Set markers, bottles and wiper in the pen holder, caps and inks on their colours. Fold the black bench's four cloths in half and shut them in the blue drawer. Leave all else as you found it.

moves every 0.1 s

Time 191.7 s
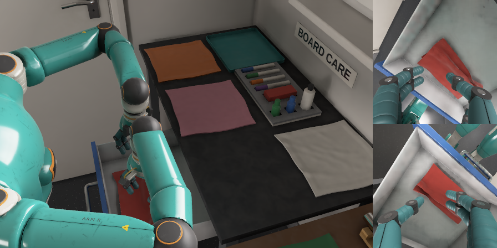C543 R470701398488599500418491557042t500470645i512529646m488529647e494641326 L459701435488599499582509443044t500531646i512470646m488470646e436643505

R491502496498517498500 L491502498499517498500m500501500
R491502496498517499500 L492502498499517498500
R492501497498517499500i500499500m500499500 L492502498498517498500t500499499
R492502498498517498500 L492502498498517498500
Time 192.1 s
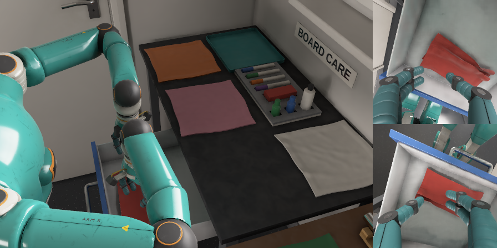C543 R467702397491600500436494577042t500470645i512529646m488529647e494641325 L456702434491600500564505423042t500530645i512471646m488471646e436644505

R492502498498516498500t500502500m500498500 L491502499498516498500t500499500i500501500
R492502497498516498500t500501500m500499500 L492502499498516499500
R492503497498517498500t500502500i500499500m500498500e501497501 L493503498498517499500t500498500m500501500
R493504497498517499500t500500501m500500499 L493504498498517498500t500494498i500504499m500505499
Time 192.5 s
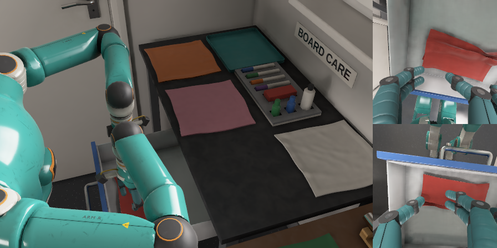C543 R463703395494600499458498591039t500471645i512528646m488527647e494640327 L452703434494600499542502409041t500529645i512472646m488472646e435645506

R493505498499514499500t500500501m500501500 L493506498498514498500t500499500i500501500m500501500
R491509498499510499500t500499500m500501500 L492509498499509499500t500501500
R491513498 L493513498500505500500t500503501
R493516498500502500500 L494516498500502500500e499507501
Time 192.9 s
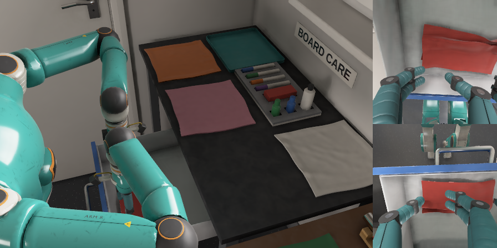C543 R460708394495600498469500595040t500471646i512528646m488528647e494643328 L449708433495600499531500405039t500528645i512473646m488473646e434648506

R495517498 L495517499e499507499
R495518498 L496518499
R495517499 L496518499
R495515499 L497516499
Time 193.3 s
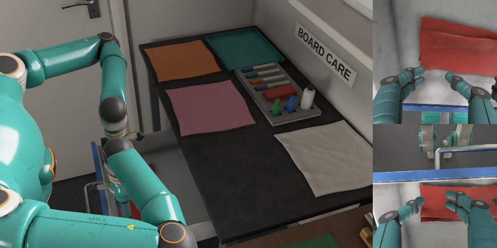C543 R458716394495600498470500595040t500471645i512528646m488528647e494648328 L447716432495600499531500405039t500529645i512473646m488473646e434652506

R496513499 L497513499
R497510499 L498509499
R498506499 L498506500
hold
